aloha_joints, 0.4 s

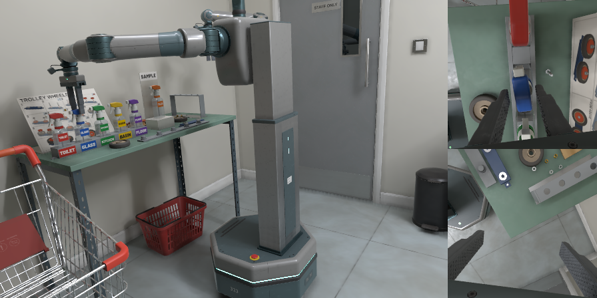R joints 123 57 -103 113 -68 97 2, 512 -328 1217, 0 0 -100, 79 -61 0, 125. L joints 90 66 -90 80 -90 90 -72, 614 570 1028, 0 0 -100, 100 8 0, 44. Torso joints 776. Base. Camera -887 1410 1222, 59 -76 -26, -80 -60 -8
[1.565, 1.153, -1.566, 1.390, -1.570, 1.564, -1.252, 0.34, 2.145, 1.003, -1.799, 1.973, -1.193, 1.688, 0.041, 0.98, 0.776, 0.000, 0.000, 0.000]

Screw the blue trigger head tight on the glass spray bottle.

[1.585, 1.153, -1.558, 1.391, -1.567, 1.591, -1.250, 0.34, 2.145, 1.003, -1.799, 1.973, -1.193, 1.688, 0.042, 0.98, 0.776, 0.000, 0.000, 0.000]
